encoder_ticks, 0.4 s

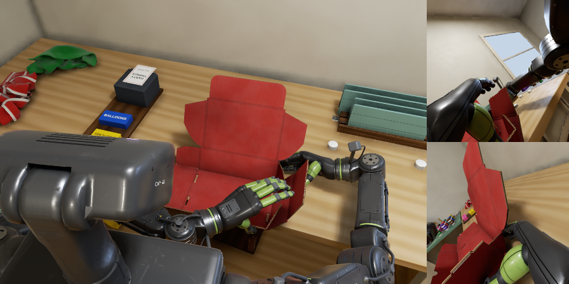R joints 44 37 -24 52 115 -91 -9, 508 -235 856, -53 78 -34, 84 54 -6, 96, tips 15 -12 123, 21 109 123, 4 106 125, -13 107 121, -28 104 102. L joints 60 12 -98 117 -33 -52 88, 357 -209 901, 47 -66 -59, -32 50 -81, 96, tips 16 23 117, 21 -117 118, 4 -117 119, -13 -117 116, -28 -111 97. Torso joints 341. Base. Camera -136 -185 1618, 69 16 -71, 20 -98 -2
2554,2466,1770,2644,3354,1008,1948,96,15,-12,123,21,109,123,4,106,125,-13,107,121,-28,104,102,2731,2184,928,3377,1670,1461,3052,96,16,23,117,21,-117,118,4,-117,119,-13,-117,116,-28,-111,97,341,0,0,2048

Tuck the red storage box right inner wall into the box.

2475,2513,1786,2799,3358,1075,2060,96,15,-12,123,22,105,124,4,106,125,-13,108,121,-28,105,102,2779,2155,895,3352,1646,1435,2988,96,15,23,117,21,-117,118,4,-116,119,-13,-117,116,-28,-114,95,342,0,0,2048
